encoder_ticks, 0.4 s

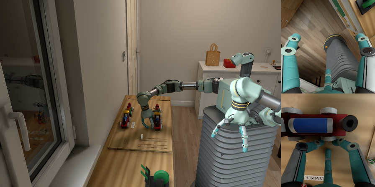R joints 78 41 -83 72 -127 118 129, 530 -297 812, -25 8 -97, 72 68 -13, 24, tips 0 -20 147, 18 10 147, -17 10 147. L joints 148 66 -117 105 -116 142 -48, 364 399 1131, 0 0 -100, 85 -52 0, 142, tips 0 82 147, 71 -41 147, -71 -41 147. Torso joints 295. Base. Camera 965 1107 1697, -23 -89 -39, -97 25 0
2940,2512,1100,2868,603,3396,3512,24,0,-20,147,18,10,147,-17,10,147,3735,2798,714,3244,723,3662,1502,142,0,82,147,71,-41,147,-71,-41,147,295,0,0,2048

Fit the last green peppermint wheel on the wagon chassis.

2974,2504,1087,2843,610,3421,3473,29,0,-23,147,21,12,147,-20,12,147,3735,2798,714,3245,722,3662,1502,142,0,82,147,71,-41,147,-71,-41,147,295,0,0,2048
